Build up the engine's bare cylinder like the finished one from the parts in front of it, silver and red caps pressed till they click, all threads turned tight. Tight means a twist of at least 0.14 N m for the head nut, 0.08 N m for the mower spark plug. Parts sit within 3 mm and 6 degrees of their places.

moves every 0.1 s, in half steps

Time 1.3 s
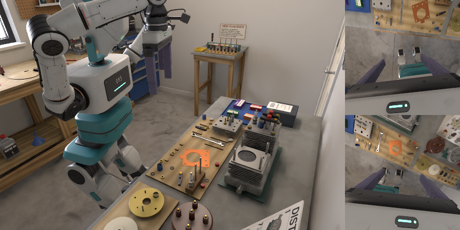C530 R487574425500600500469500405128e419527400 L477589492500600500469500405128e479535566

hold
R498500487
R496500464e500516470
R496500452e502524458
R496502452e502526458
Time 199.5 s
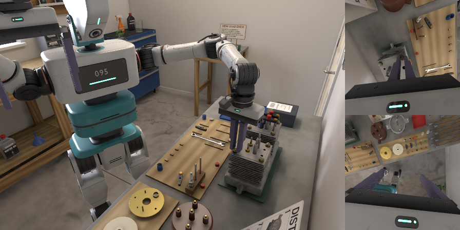C530 R427554363500600500417500445128e360512386 L548627402500600500433500574013e541557477

L503502497500614500500
L501502496500614500500
L501502496500614500500e499502497
L499502496500614500500
L499502496500614500500
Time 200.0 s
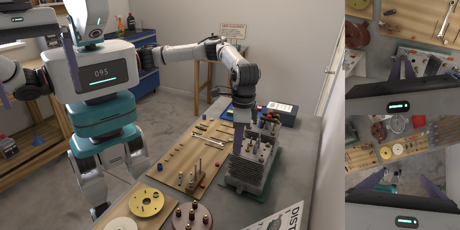C530 R427553363500600500417500445128e360512386 L548627401500600500534500594013e540559476

L499502497500614500500
L497502497500614500500
L496502499500616500500
L496502499499616502500e500500500
L496502501499614502500
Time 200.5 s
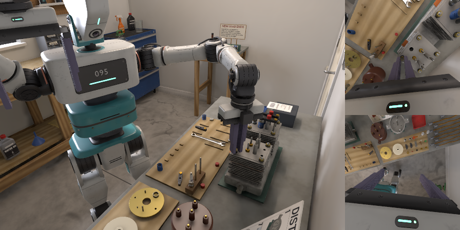C530 R427553363500600500417500445128e360512386 L547627400500600500599500514013e540560475

L496502501500614500500
L497502501500614500500
L497502503500614500500
L497502503500614500500
L499502504500614500500
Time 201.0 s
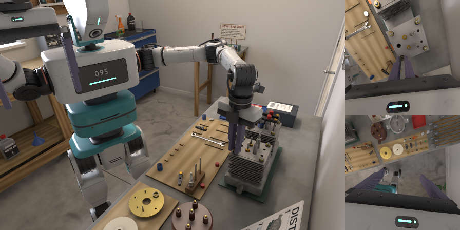C530 R427553363500600500417500445128e360512386 L546627401500600500558500419013e541562476

L499502504500614500500
L501502504500614500500e501498503
L501502504500614500500
L502502505500614500500
L502502505500614500500
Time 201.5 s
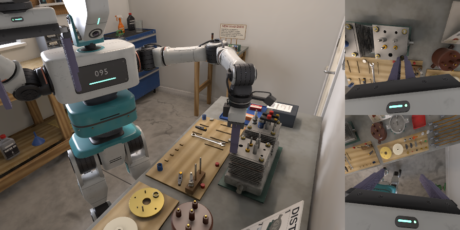C530 R427553363500600500417500445128e360512386 L546627402500600500456500410013e541563477

L503502503500614500500
L505500504500610500500
L504500501500590500500
L504500501500564500500
L502500501500534500500
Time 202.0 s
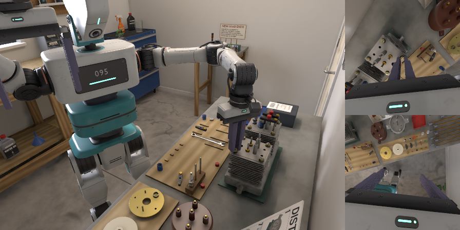C530 R427553363500600500417500445128e360512386 L547627403500600500404500471013e542564478

hold
L502500501500502500500
hold
hold
L500500500500498500510
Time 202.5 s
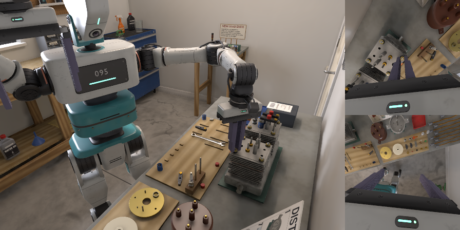C530 R427553363500600500417500445128e360512386 L547627403500600500404500473013e542564478

L500500500500498500508
hold
hold
hold
L500500500
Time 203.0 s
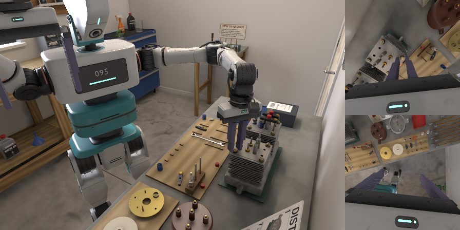C530 R427553363500600500417500445128e360512386 L547627403500600500404500472021e542564478

L500500500500496500500
L498500499500470500500e499492497
L499500497500440500500
L497500497500414500500
L497500497500398500500
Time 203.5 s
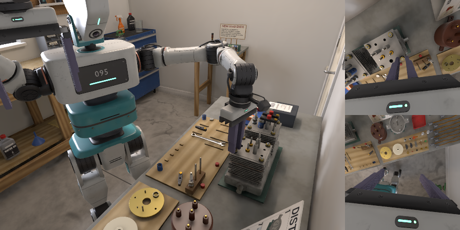C530 R427553363500600500417500445128e360512386 L546627402500600500430500429021e542563477

L499500497500390500500
L499500496500388500500
L499500496500388500500e498492495
L501500496500390500500
L501500498500390500500
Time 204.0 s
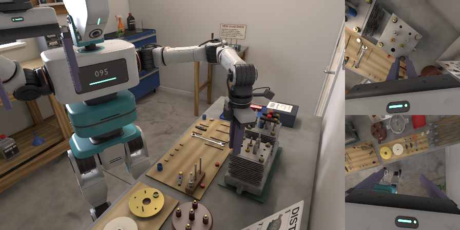C530 R427553363500600500417500445128e360512386 L546627401500600500527500404021e541562476

L501500498499388502500
L503500499500388500500
L503500499500388500500e498488499
L503500499500388500500
L503500499500390500500
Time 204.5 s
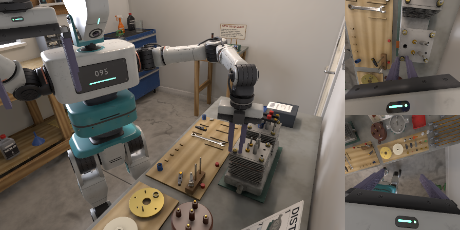C530 R427553363500600500417500445128e360512386 L547627401500600500597500477021e541561476

L502500501500390500500
L502500501500388500500
L501500503500388500500
L501500503500388500500
L502500501500390500500
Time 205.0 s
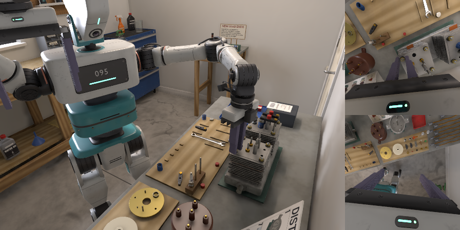C530 R427553363500600500417500445128e360512386 L547627401500600500568500573021e541560476

L502500501500390500500e499490504
L499500502500388500500
L497500501500388500500
L499500502500388500500
L500500500502390501500
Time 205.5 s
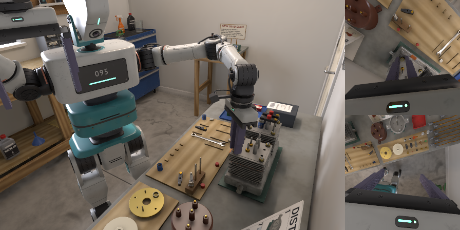C530 R427553363500600500417500445128e360512386 L547627402500600500470500595021e541559477

L500500500502390501500
L498500499500392500500e498490499
L498500499500412500500
L500500500500436500479
L500500500500466500500
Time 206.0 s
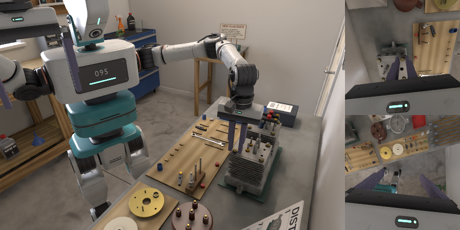C530 R427553363500600500417500445128e360512386 L547627402500600500411500545021e540557476

hold
hold
L500498500500500500500
hold
L500500500500506500500
L500500500500530500500
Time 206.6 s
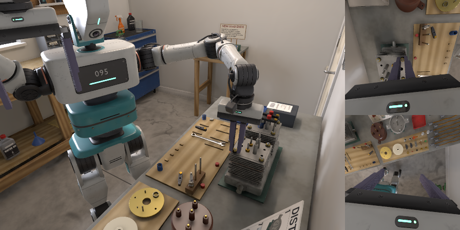C530 R427553363500600500417500445128e360512386 L547627402500600500411500545013e540557477

L500500500500560500500
L500500500500586500500
L500500500500604500500
L500500500500610500500
L500500500500612500500e500500500
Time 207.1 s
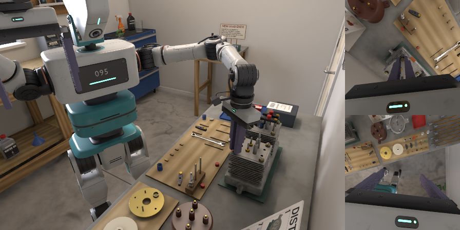C530 R427553363500600500417500445128e360512386 L547627402500600500472500596013e541559476

L500500500500612500500
L500500500500612500500
L500500500500612500500
L500500500500612500500
L500500500500612500500
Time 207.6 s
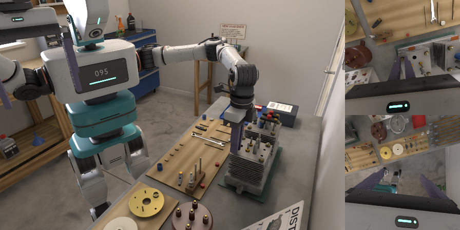C530 R427553363500600500417500445128e360512386 L547628401500600500570500571013e541560476

L500500500500612500500
L500500500500612500500e500502500
L500500500500612500500
L500500500500612500500
L500500500500612500500
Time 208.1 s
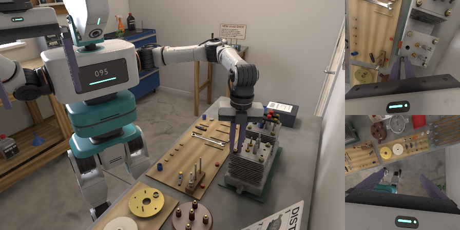C530 R427553363500600500417500445128e360512386 L547628401500600500596500474013e541562476

L502500501500612500500
L502500501500612500500e499496502
L502500501500612500500
L502500501500612500500
L502500501500610500500
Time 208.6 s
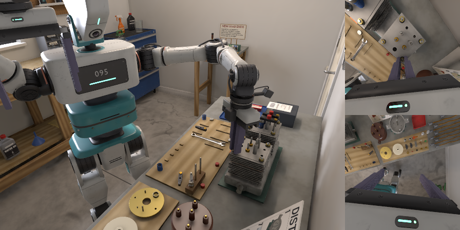C530 R427553363500600500417500445128e360512386 L547628402500600500524500403013e541562476

L502500501498610499500
L502500501498612499500
L500500500500612500500
L500500500500612500500
L499500502500608500500
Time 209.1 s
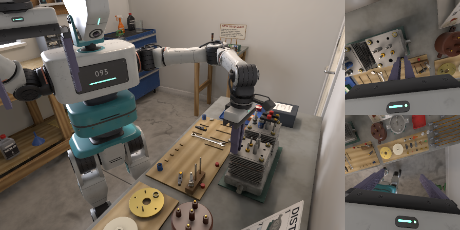C530 R427553363500600500417500445128e360512386 L547628401499600500427499431012e541564477

L499500502501588498500e499494502
L499500502500564500500
L499500502500534500500
L499500502500512500500
hold
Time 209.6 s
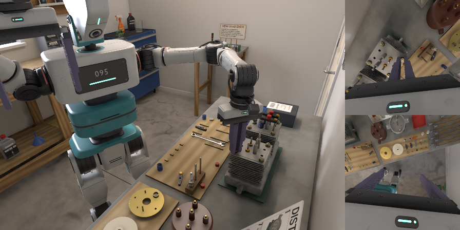C530 R427554363500600500417500445128e360512386 L547628401500600500403500475012e541564477

hold
L501500503500498500510
L501500503500498500509
hold
hold
hold
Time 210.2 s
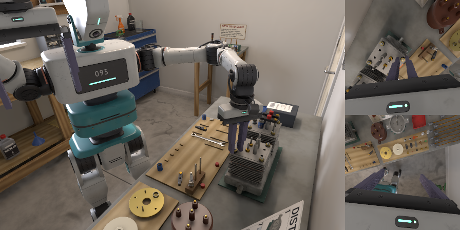C530 R427553363500600500417500445128e360512386 L547628402500600500403500475021e541564477

hold
L498500499500494500500
L498500499500468500500
L500500500500438500500
L501500498500412500500
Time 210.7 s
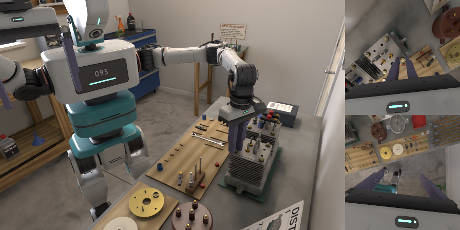C530 R427553363500600500417500445128e360512386 L547628402500600500416500445021e541564477

L500500500502396501500
L500500500502388501500
L500500500500386500500
L500500500500386500500e499492502
L500500500500388500500
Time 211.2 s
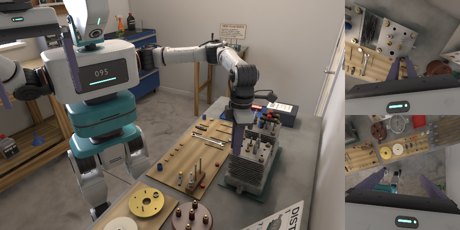C530 R427553363500600500417500445128e360512386 L547628402500600500507500400021e541563476

L498498499500388500500
L500500500500386500500
L500500500500386500500
L500500500500386500500
L500500500500386500500e499490502
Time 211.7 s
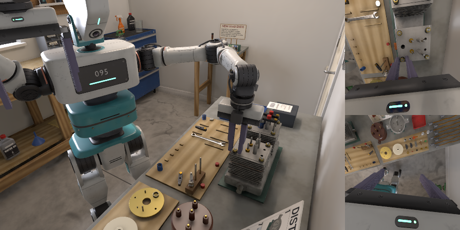C530 R427553363500600500417500445128e360512386 L547628402500600500591501459021e541562476

L500500500500386500500
L500500500500386500500
L500500500500388500500
L500500500500388500500
L500500500500386500500
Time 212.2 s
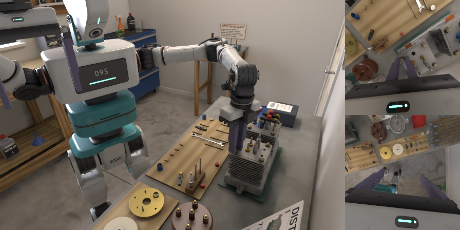C530 R427553363500600500417500445128e360512386 L547628402499600500580500561021e541561477

L500500500500386500500e498488499
L500500500500386500500
L500498500501386498500
L500500500502386501500
L500500500500386500500
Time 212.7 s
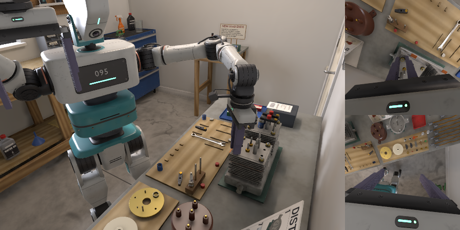C530 R427553363500600500417500445128e360512386 L547628402500600500484500599021e541559477

L500500500500390500500
L500500500500410500500
L500500500500436500479
L500500500500466500500
hold
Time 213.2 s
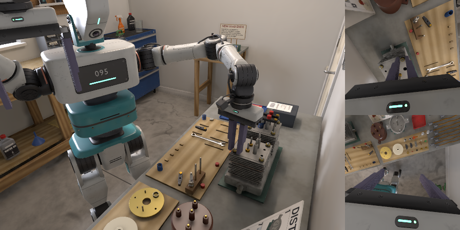C530 R427553363500600500417500445128e360512386 L547628402500600500430500571021e541558477

hold
hold
hold
L500500500500506500500
L500500500500530500500e499494497
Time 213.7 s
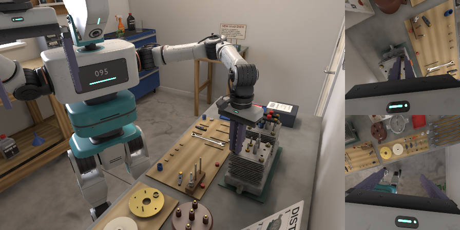C530 R427553363500600500417500445128e360512386 L547628402500600500433500575012e540558477

L500500500500560500500
L500500500500588500500
L500500500500606500500
L500500500500612500500
L500500500500612500500
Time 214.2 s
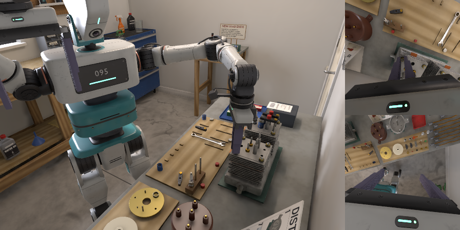C530 R427553363500600500417500445128e360512386 L547628402500600500518500598012e541559476

L500500500500614500500
L500500500500614500500
L500500500500612500500e500502500
L500500500500612500500
L500500500500614500500
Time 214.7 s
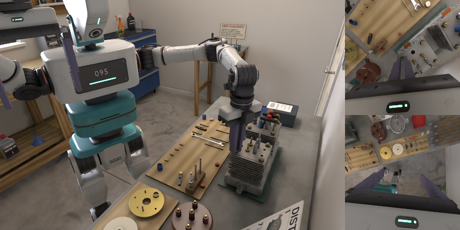C530 R427553363500600500417500445128e360512386 L547628401500600500595500532012e541561476

L500500500500614500500
L500500500500614500500
L500500500500614500500e499498502
L502500501500614500500
L502500501500614500500
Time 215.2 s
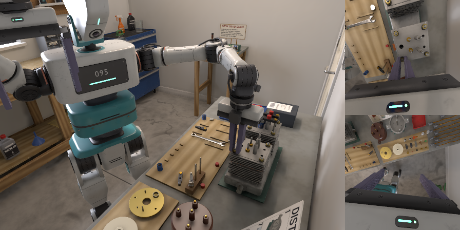C530 R427554363500600500417500445128e360512386 L547628401500600500573500431012e541562476

L502500501500612500500
L502500501499612502500
L502502501499614502500
L502502501500614500500
L502502501500612500500e500498500
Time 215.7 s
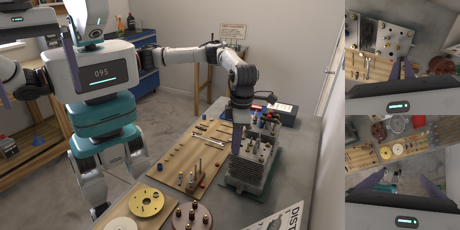C530 R427553363500600500417500445128e360512386 L547628402500600500474500403012e541564476

L502502501500612500500
L502502501500614500500
L502502501498610499500
L502500501498590499500
L502500501500564500500
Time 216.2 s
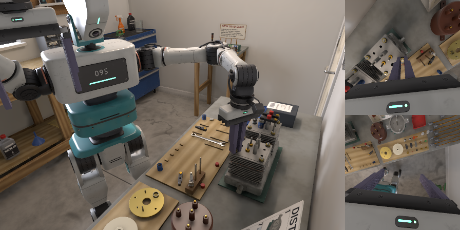C530 R427554363500600500417500445128e360512386 L547628402500600500406500465012e541564477

L500500500500534500500
hold
hold
L500500500500500500510
L502500501500500500509
hold
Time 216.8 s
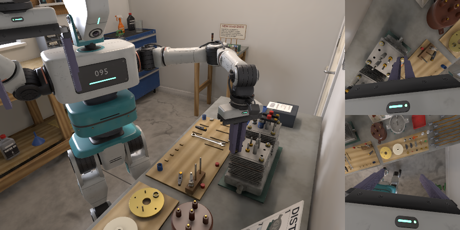C530 R427553363500600500417500445128e360512386 L547628402500600500403500474014e541564477

hold
hold
L498500499
L498500499500496500500
L498500499500470500500
L500500500500438500500
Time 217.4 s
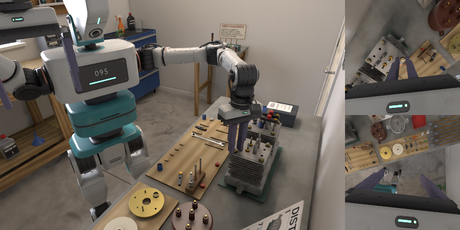C530 R427553363500600500417500445128e360512386 L547628402500600500406500465021e541564477

L500500500500412500500
L500500500500396500500e499490497
L500500500500388500500
L500500500500386500500
L500500500500386500500
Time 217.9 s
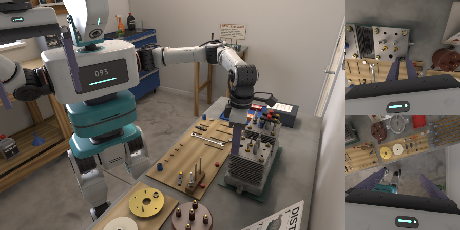C530 R427553363500600500417500445128e360512386 L547628402500600500476500403021e541563477

L500500500500386500500
L500500500500386500500
L500500500500386500500e499492497
L500500500500386500500
L500500500500386500500
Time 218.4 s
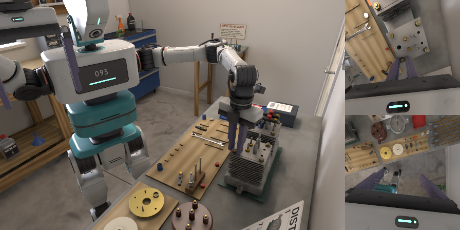C530 R427553363500600500417500445128e360512386 L547628402500600500574500433021e541562477

L500500500500386500500
L501500498500388500500
L500500500500388500500e499494502
L500500500500386500500
L500500500500386500500
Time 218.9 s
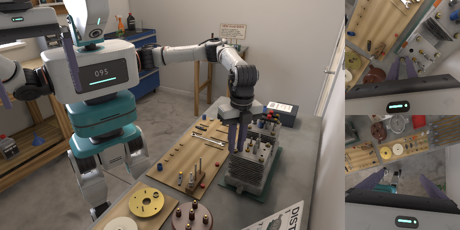C530 R427553363500600500417500445128e360512386 L547628402500600500594500533021e541561476

L500500500500386500500
L500500500500386500500e499490504
L500500500500386500500
L500498500500388500500
L500500500500388500500
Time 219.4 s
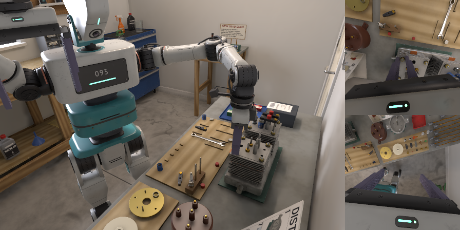C530 R427553363500600500417500445128e360512386 L547628402500600500515500599021e541559477

L500500500500386500500
L500500500500390500500
L500500500502410501500e496488499
L500500500502436501479
L500500500500466500500
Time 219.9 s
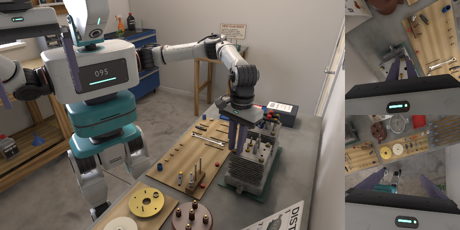C530 R427553363500600500417500445128e360512386 L547628402500600500433500574021e540558476

L500500500500488500500
hold
hold
hold
L500500500500506500500
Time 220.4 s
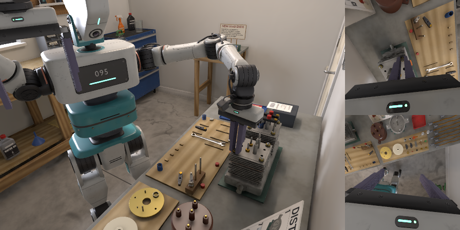C530 R427553363500600500417500445128e360512386 L547628402500600500429500570012e540557476

L500500500500532500500
L500500500500562500500
L500500500498588499500
L500500500498604499500
L500500500500612500500
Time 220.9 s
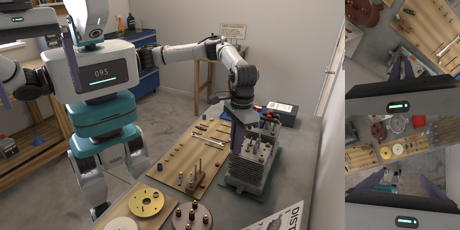C530 R427553363500600500417500445128e360512386 L547628402500600500485500599012e541559476

L500500500500614500500
L500500500500614500500
L500500500500614500500e500500500
L500500500500614500500
L499500502500614500500
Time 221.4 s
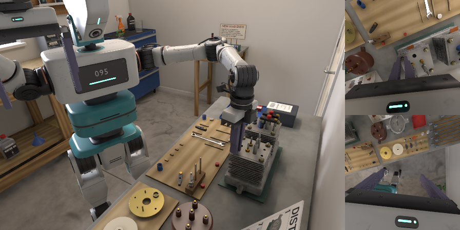C530 R427553363500600500417500445128e360512386 L547628401500600500580500560012e541560476

L499500502500614500500
L499500502500614500500
L499500502499612502500
L501500503499612502500
L501500503500614500500e501502498
